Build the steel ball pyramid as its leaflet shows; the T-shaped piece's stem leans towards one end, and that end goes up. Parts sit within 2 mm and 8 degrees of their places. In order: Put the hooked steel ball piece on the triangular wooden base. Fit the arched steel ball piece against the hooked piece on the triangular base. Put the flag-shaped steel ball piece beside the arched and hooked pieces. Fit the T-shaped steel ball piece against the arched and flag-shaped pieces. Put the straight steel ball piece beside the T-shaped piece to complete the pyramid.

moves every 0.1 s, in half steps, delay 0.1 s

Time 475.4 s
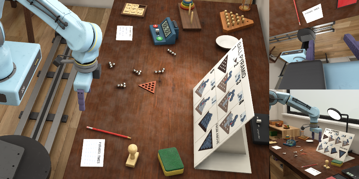C540 R469726513499600500489500401072e403646552

hold
B500503500
B500512500
B500524500
B499535500
B499544500
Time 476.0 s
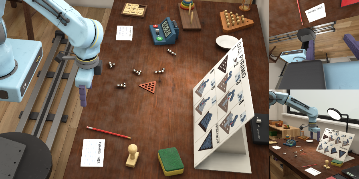C540 R470726520499600500489500401072e404646557

B499552500
B499558500
B500561500
B499563500
B498562500
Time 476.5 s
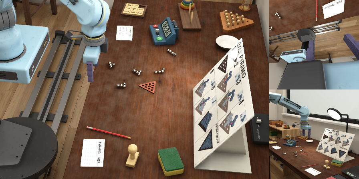C540 R473726551499600500489500401072e407646585

B499556500
B500550500
B499543500
B499533500
B500521500
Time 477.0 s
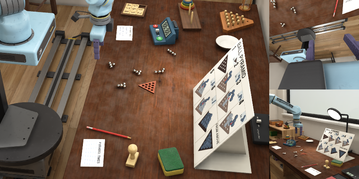C540 R476725579499600500489500401072e409646615

B500510500
hold
hold
hold
hold
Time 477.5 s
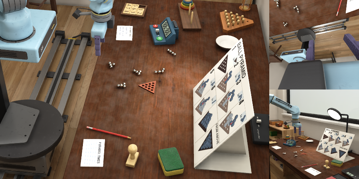C540 R476726583499600500489500401072e410646621

hold
R511510510502504501494
R525524522502510501500
R551544542505520503500
R569562558507530504500
R580572566508534508500
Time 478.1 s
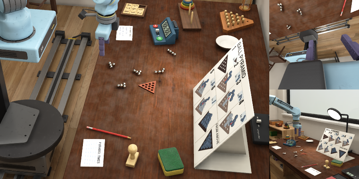C540 R482730588498600503481502402066e415648620

R576570567508532508500
R576570567508532506500
R578572568508532506500
R577570564506532509500
R577570564506532509500
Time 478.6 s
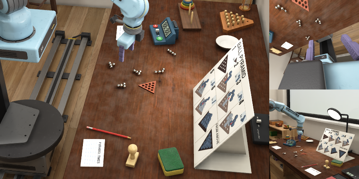C540 R504750606494599512451507413066e437663621

R578572566506532509500
R578572566507532511500
R575570565507532511500
R575570565505530511500
R573568563505530511500
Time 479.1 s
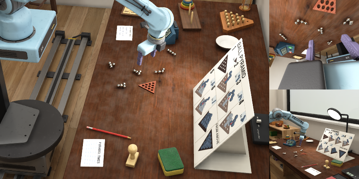C540 R525770623489597520426505433066e459685628

R567564557505528509500
R553552544504522507500
R537536531502514506500
R519518516501508502500
hold
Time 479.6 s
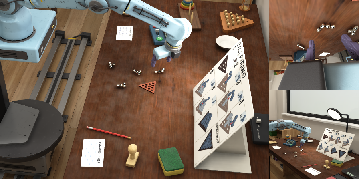C540 R541785637485595527413500451066e472713639

hold
R500500500
hold
R502500499
R501500498
hold
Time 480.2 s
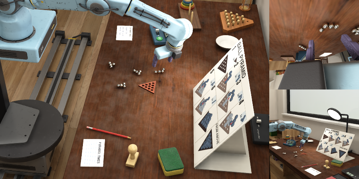C540 R542786637486595527412500453066e473714640

hold
hold
R489514497500496500500
R478528494501494502500
R481532493501496502500
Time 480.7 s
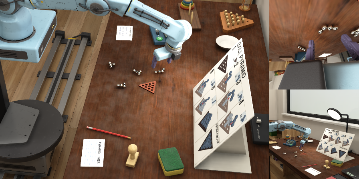C540 R540788637485595527413500451066e472714639

R493530496500496500500
R498526499
R498518499
hold
hold
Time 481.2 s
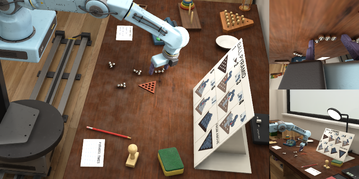C540 R538794636484595527414500449066e472716638

R500500500
hold
R500500500500500500460
R500500500500500500460
R500500500500500500460
R500500500500500500460
R500500500500500500490
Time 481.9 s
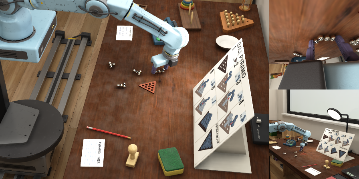C540 R538794636484595527414500449052e472716637

R500500500500500500490
R500498500500500500490
R500486500
R500472500
R500458500
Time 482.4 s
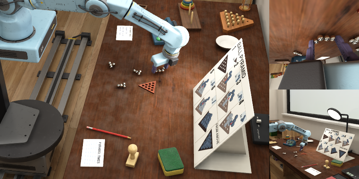C540 R538792636484595527414500449052e472715637

R500454500
R500468500
hold
hold
R479496452502490499500e484492465
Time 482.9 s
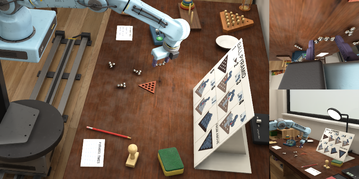C540 R538785636484595527414500449052e471709638

R458492404501480498500e472482435
R447490380503476497500
R451494395502478499500
R470496435502486499500
R490498478
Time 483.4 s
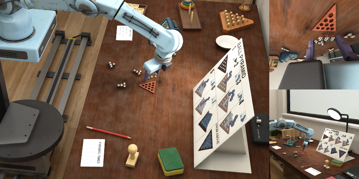C540 R527783612481595526424502435052e465706624

hold
hold
R498516507499500502500
R497530513
R497536513499500502500
